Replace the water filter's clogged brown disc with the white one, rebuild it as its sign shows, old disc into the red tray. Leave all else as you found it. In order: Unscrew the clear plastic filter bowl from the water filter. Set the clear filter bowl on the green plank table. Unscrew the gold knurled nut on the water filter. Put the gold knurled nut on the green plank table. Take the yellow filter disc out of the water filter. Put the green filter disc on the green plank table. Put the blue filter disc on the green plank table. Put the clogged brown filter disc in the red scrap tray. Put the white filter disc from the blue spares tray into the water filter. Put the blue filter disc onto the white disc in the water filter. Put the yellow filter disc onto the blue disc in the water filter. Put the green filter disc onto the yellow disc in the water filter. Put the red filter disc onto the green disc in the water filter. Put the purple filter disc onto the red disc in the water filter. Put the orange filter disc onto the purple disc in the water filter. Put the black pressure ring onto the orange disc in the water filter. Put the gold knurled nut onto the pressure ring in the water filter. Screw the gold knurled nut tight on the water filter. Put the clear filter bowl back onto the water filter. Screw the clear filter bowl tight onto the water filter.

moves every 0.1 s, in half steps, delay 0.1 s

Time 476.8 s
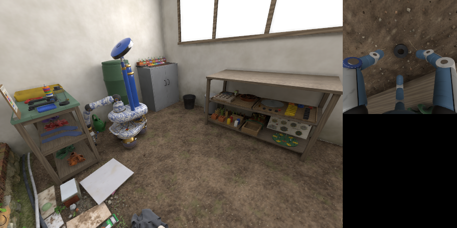C528 R201789633500600500471500404078t500453646i540524646m459523647e238655622

R498500500
hold
R498500500
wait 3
R500522498e507530493
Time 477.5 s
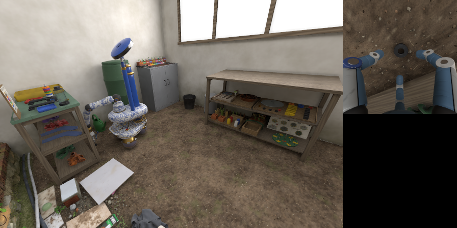C528 R200790633500600500471500404078t500453646i540524646m459523647e238655622

R498546496e514556497
R495560494e515572507
R495560494500500500500
R498552498
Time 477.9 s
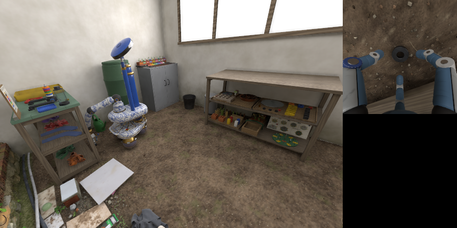C528 R200801632500600500471500404078t500453646i540524646m459523647e242669622

R500540500
R500530500
R500524500
hold
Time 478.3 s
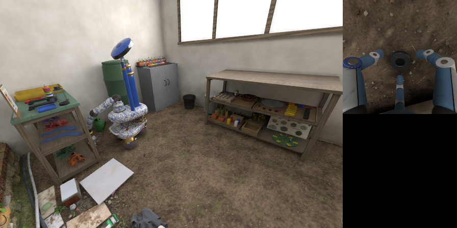C528 R200808632500600500471500404078t500453646i540524646m459523647e245678625

hold
R500500500
hold
Rt500503500i498498500m503499500
Rt500505500i496497500m504498500
Rm504498500
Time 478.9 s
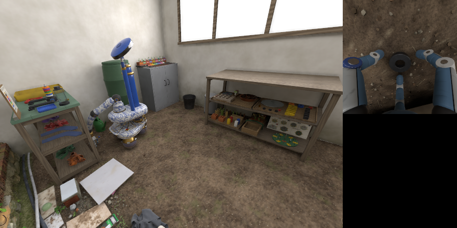C528 R200809632500600500471500404074t500455646i539523646m461523647e245679625

Rt500505500i496498500m504497500
Rt500504500i496498500m504497500
Rt500504500i496498500m504497500
Rt500504500i496498500m505498500
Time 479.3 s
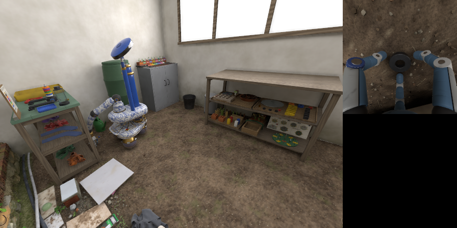C528 R200809632500600500471500404064t500461646i534520646m465520647e245679625

Rt500504500i496498500m505498500
Rt500504500i496498500m505498500
Rt500504500i496498500m504497500
Rt500504500i496498500m504497500
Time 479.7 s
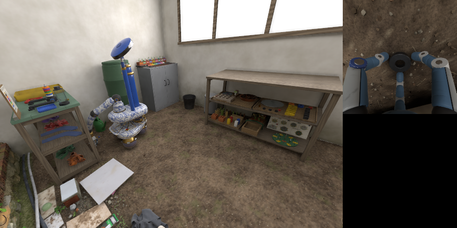C528 R200809632500600500471500404053t500466646i530518646m470517647e245679625

Rt500504500i497498500m504497500
Rt500504500i497498500m505497500
Rt500504500i497498500m505497500
Rt500503499i496497499m505497498
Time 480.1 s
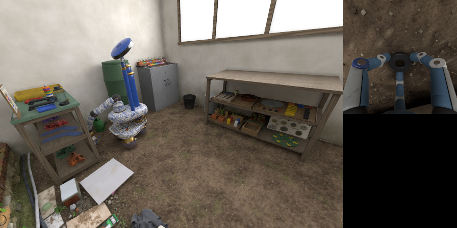C528 R200809632500600500471500404047t500469647i528516647m473515647e245679625

Rt500511496i485491494m515491493
Rt500519492i476486488m524486487
Rt500521491i473485486m526485486
hold
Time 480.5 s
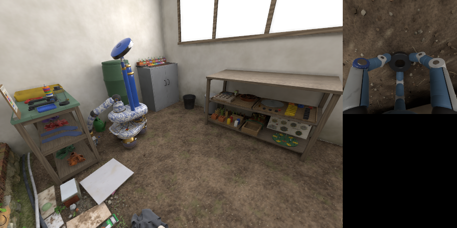C528 R200809632500600500471500404043t500470646i527515646m476514646e245679625

Ri474486487
hold
hold
R500486500
R500470500
